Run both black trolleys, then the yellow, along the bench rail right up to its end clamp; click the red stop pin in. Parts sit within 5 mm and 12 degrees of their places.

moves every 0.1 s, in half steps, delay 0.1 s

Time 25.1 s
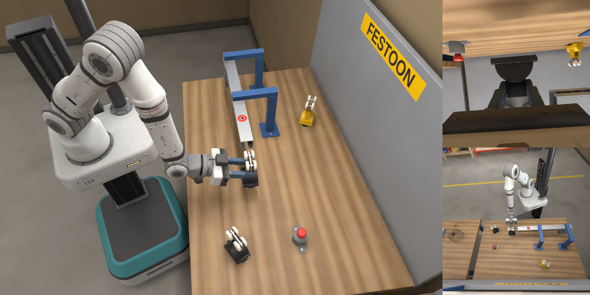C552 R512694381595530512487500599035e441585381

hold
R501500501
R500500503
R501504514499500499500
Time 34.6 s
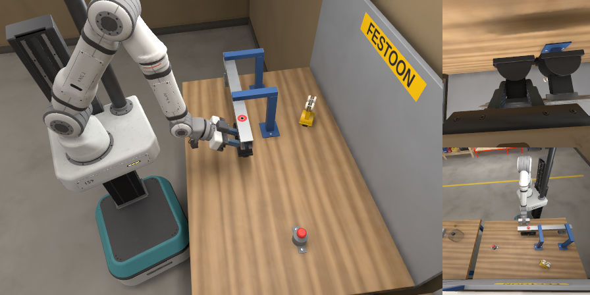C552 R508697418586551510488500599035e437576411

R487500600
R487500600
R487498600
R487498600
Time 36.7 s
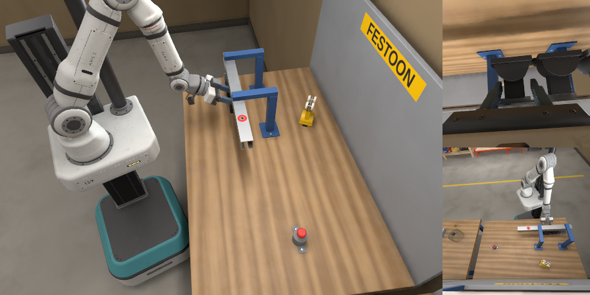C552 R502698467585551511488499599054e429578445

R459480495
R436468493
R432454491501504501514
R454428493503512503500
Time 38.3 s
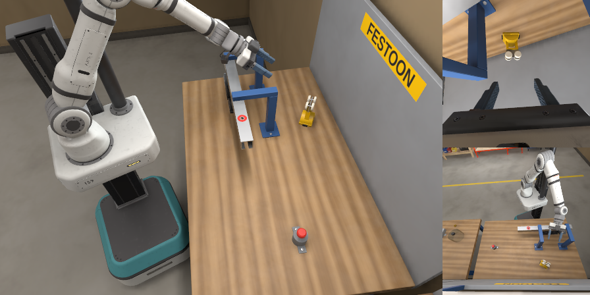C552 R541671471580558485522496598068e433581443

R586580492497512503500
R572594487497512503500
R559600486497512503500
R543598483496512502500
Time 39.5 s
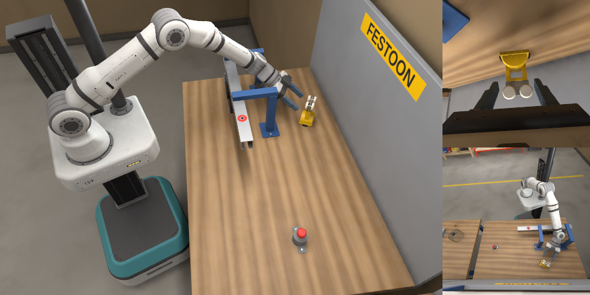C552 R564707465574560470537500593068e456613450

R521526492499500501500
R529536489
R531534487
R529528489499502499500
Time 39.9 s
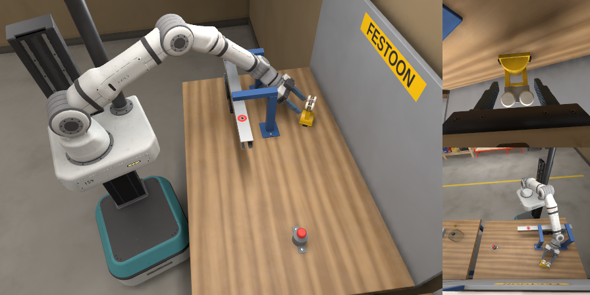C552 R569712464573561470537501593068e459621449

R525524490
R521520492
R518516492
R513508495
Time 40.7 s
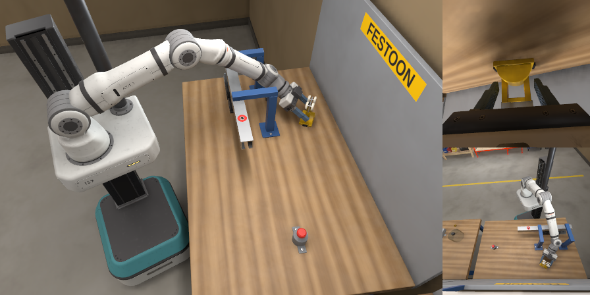C552 R575718461574560469538501592068e462629448

hold
hold
hold
hold
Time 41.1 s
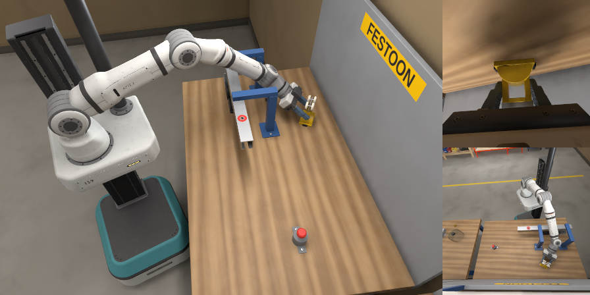C552 R575718461574560469537502593050e462629448

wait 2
R500484500
R500466500
R501448501
R501438499500496500500
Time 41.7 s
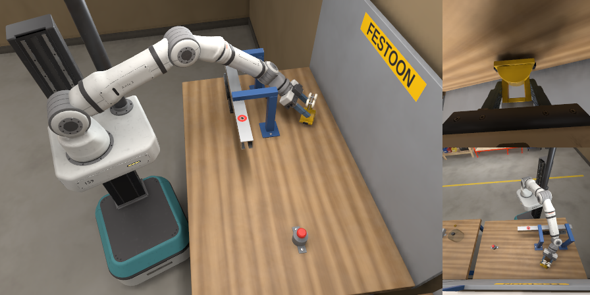C552 R575712461574560469537501593050e461625448

R503428497500494497500
R501418493500492497500
R498408487498490496500
R495400476498490496500
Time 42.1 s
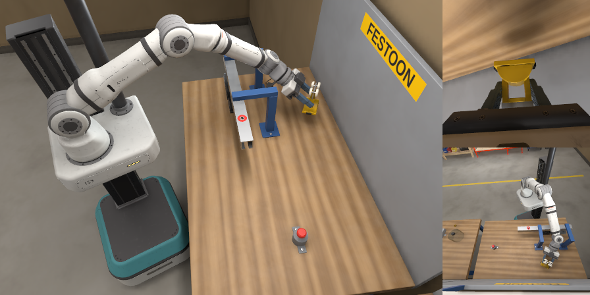C552 R576696460577559474532501595050e458612444

R484396458500490494500
R475398444500490494500
R465408429498494493500
R457420417498496493500
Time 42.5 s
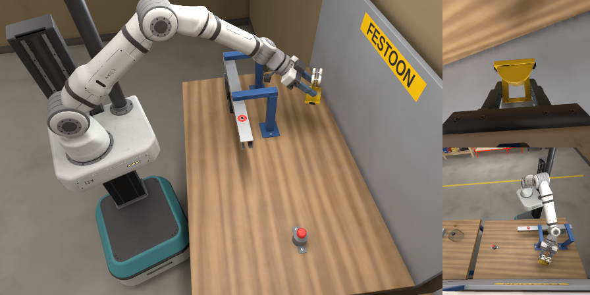C552 R571675449581555479525500597050e449593435

R451436409500498494500
R445450403501498496500
R441464399500500497500
R438476396
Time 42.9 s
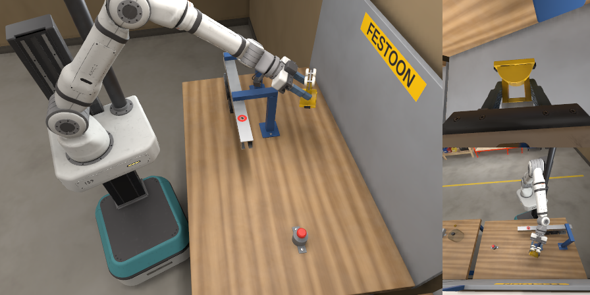C552 R559664429583553480523499597050e437577423

R435490397499502499500
R432500397
R431512398497500500500
R431520401496498502500
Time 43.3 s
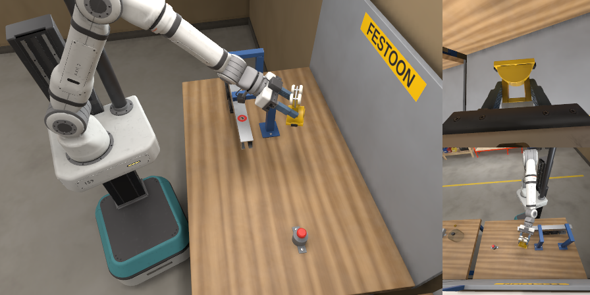C552 R545663407583552480524500597050e427569413

R430532405496496504500
R428542412496494504500
R430552422497492506500
R435562435499488507500
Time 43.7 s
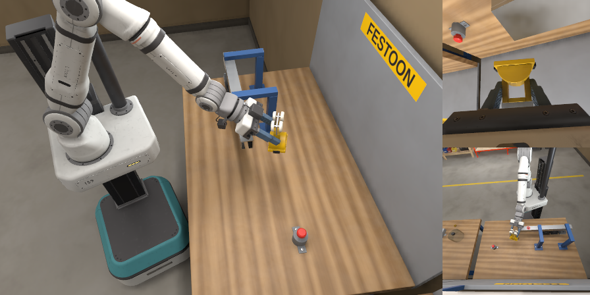C552 R529672388582554482519503598050e423567404

R443566450499484507500
R449568464499480507500
R457564479499478507500
R466560490500476506500
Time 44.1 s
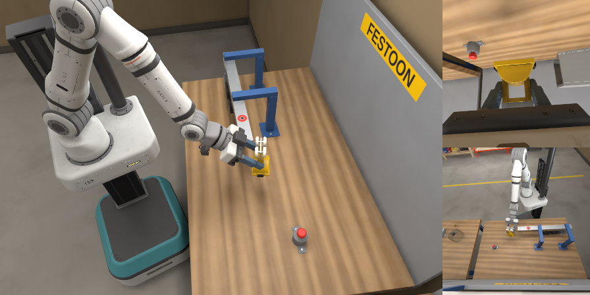C552 R518686380581559493506504600050e427570395

R473552500502478504500
R479546505503480503500
R485536508501484501500
R490524507501488501500
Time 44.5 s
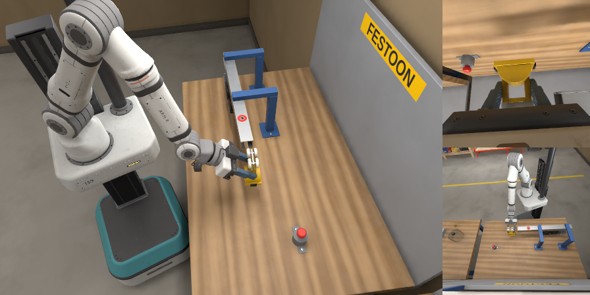C552 R513696381579560506491502600050e432575389

R495512506503494500500
hold
hold
hold
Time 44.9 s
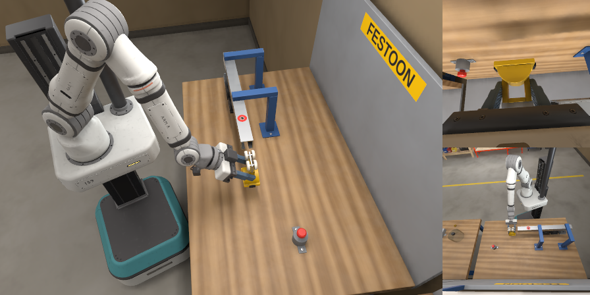C552 R513698381579560509488501599050e433576388

hold
hold
R500496497
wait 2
R500500500
hold
R500500503499498499500
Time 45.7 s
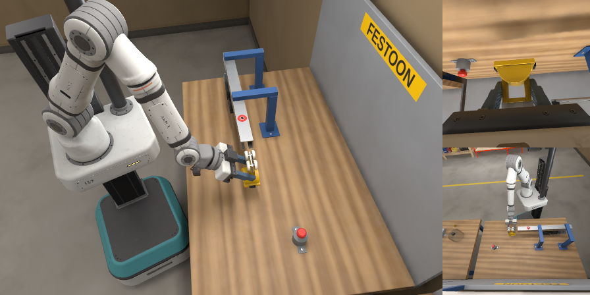C552 R513698381579560509488501599050e433576388

R498504514500498500500
R496508528500498503500
R493506537
R492502541500498500500
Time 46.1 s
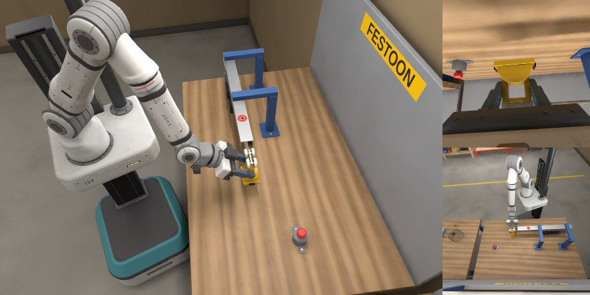C552 R512699386578561510487501599050e434576390

R493500543
R495500544
R493500546
R492500553
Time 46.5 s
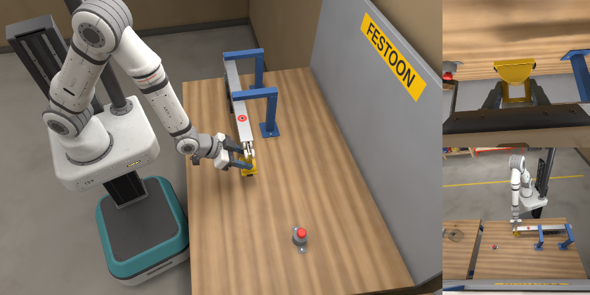C552 R511699395579561510486501599050e435575396

R490498570
R489498585
R488498592
R487500594
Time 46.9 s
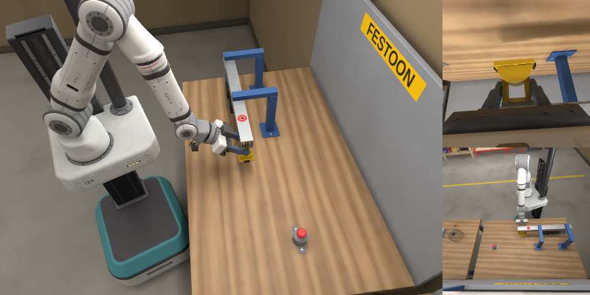C552 R509699412579561510486501599050e435574407

R487498594
R487498594
R487500591
R488500584
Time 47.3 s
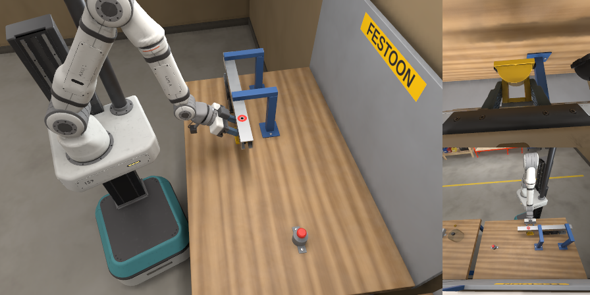C552 R506699431579561510486501599050e433574420

R491498568
R495498550
R496500534
R497500524503500500500
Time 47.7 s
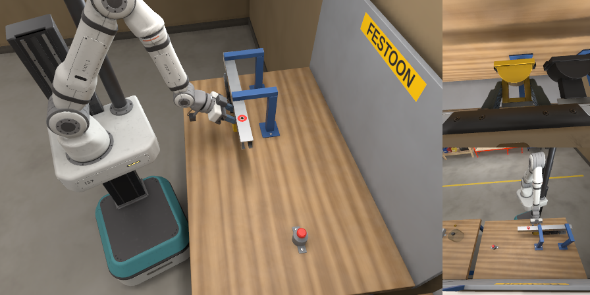C552 R505699443579561510486501599050e432575428

R497500521
R498500517
R498500511
R497500506500500500518
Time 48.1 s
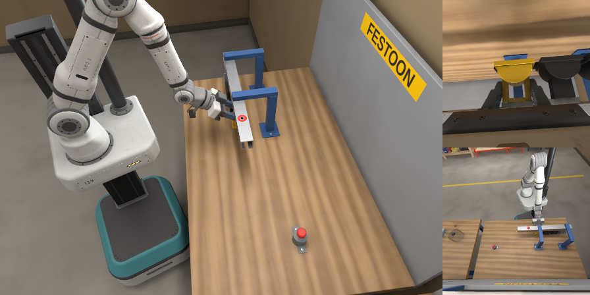C552 R504699446579561509487501599050e431575431

hold
hold
R500500503501498501500
hold
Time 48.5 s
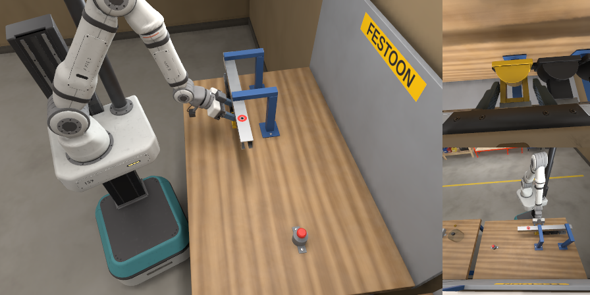C552 R504700447579561510487501599068e431575431

hold
hold
hold
R481490497
R461480492
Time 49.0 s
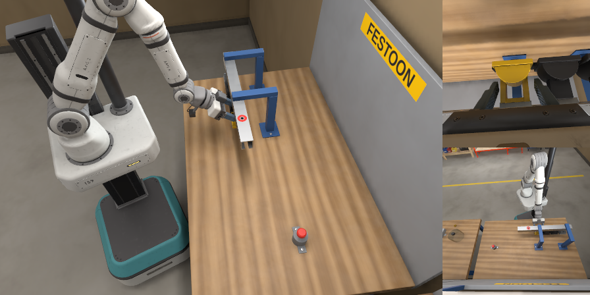C552 R504699447578561510486501599068e430574430

R448474477
R451478455499500501477
R481498426497500506500
R514516402498502509500
